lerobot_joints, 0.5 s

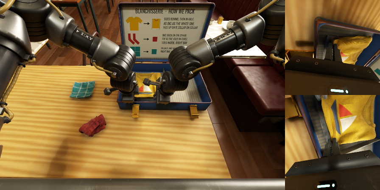R joints 108 13 -125 119 -46 -21 -82, 504 -67 55, 36 22 -91, 93 -2 36, 4. L joints 109 4 -123 114 -56 -15 105, 506 55 55, 36 -6 -93, 93 -2 36, 4. Torso joints 646. Base. Head 0 52. Camera 125 0 555, 61 0 -79, 0 -100 0
{"right_j1.pos": 108.3, "right_j2.pos": 12.8, "right_j3.pos": -124.7, "right_j4.pos": 118.9, "right_j5.pos": -46.2, "right_j6.pos": -21.1, "right_j7.pos": -81.7, "right_grip.pos": 4, "left_j1.pos": 109.1, "left_j2.pos": 3.7, "left_j3.pos": -123.0, "left_j4.pos": 113.9, "left_j5.pos": -56.5, "left_j6.pos": -15.4, "left_j7.pos": 104.9, "left_grip.pos": 3, "t1.pos": 646.3, "forward.pos": 0.0, "left.pos": 0.0, "turn_left.pos": 0.0, "pan.pos": 0.1, "tilt.pos": 52.1}

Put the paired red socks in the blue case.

{"right_j1.pos": 108.1, "right_j2.pos": 14.4, "right_j3.pos": -123.3, "right_j4.pos": 114.6, "right_j5.pos": -45.6, "right_j6.pos": -8.6, "right_j7.pos": -84.3, "right_grip.pos": 13, "left_j1.pos": 109.3, "left_j2.pos": 5.1, "left_j3.pos": -122.4, "left_j4.pos": 109.9, "left_j5.pos": -54.4, "left_j6.pos": -4.4, "left_j7.pos": 100.4, "left_grip.pos": 12, "t1.pos": 646.8, "forward.pos": 0.0, "left.pos": 0.0, "turn_left.pos": 0.0, "pan.pos": 0.1, "tilt.pos": 52.1}
